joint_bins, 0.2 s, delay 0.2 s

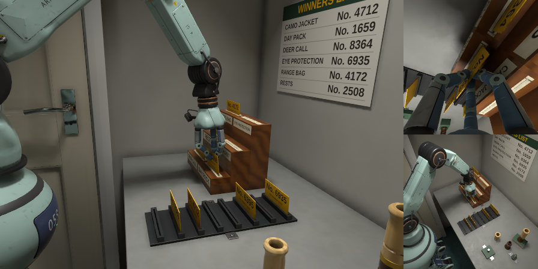R joints -18 34 102 -12 33 28, 495 146 96, 11 -5 -99, 99 1 11, 0, tips 0 -9 146, 6 4 146, -6 4 146. Torso joints 291. Base. Camera 232 -591 364, 28 93 -25, 96 -29 2

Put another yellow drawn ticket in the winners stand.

129 129 131 129 121 126 0 128 128 128 128 128 128 128 128 128 128 128 128 128
